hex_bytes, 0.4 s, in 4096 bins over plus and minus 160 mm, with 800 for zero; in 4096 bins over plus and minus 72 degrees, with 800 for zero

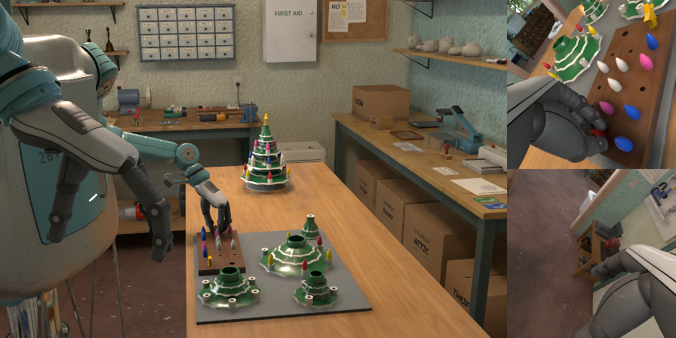R -147 207 487, 0 100 0, 96 0 -28, 96, tips 15 -12 123, 21 106 124, 4 106 125. L -117 581 1416, 0 100 0, -86 0 51, 5, tips 15 -37 124, 24 -57 125, 6 -57 126. Base. Camera 619, 0 28 96, 100 2 0

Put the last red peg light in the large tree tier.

8008008008008008000008008008008008008008008008008047DD6FD800801846FFF8028218078037F27F97F87ED805800800800
